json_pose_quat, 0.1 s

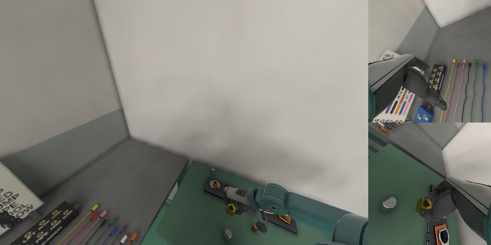R 279 -353 84, 0 1 -100, 95 31 0, 20, tips 15 22 124, 16 69 125, 6 44 63. L 408 341 257, 0 0 -100, -100 0 0, 96, tips 15 12 123, 21 -106 124, 4 -106 125. Base. Head -25 30. Camera 108 -38 690, 79 -36 -50, -42 -91 0
{"right": {"position": [0.279, -0.353, 0.084], "rotation": [0.001, -0.589, -0.808, -0.003], "gripper": 0.020, "thumb": [0.015, 0.022, 0.124], "index": [0.016, 0.069, 0.125], "middle": [0.006, 0.044, 0.063]}, "left": {"position": [0.408, 0.341, 0.257], "rotation": [0.000, 0.707, -0.707, 0.000], "gripper": 0.096, "thumb": [0.015, 0.012, 0.123], "index": [0.021, -0.106, 0.124], "middle": [0.004, -0.106, 0.125]}, "base": [0.000, 0.000, 0.000], "head": [-0.435, 0.523]}

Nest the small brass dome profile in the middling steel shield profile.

{"right": {"position": [0.284, -0.390, 0.084], "rotation": [0.000, -0.726, -0.688, 0.001], "gripper": 0.005, "thumb": [0.016, 0.038, 0.121], "index": [0.017, 0.054, 0.122]}, "left": {"position": [0.409, 0.341, 0.257]}, "head": [-0.433, 0.525]}
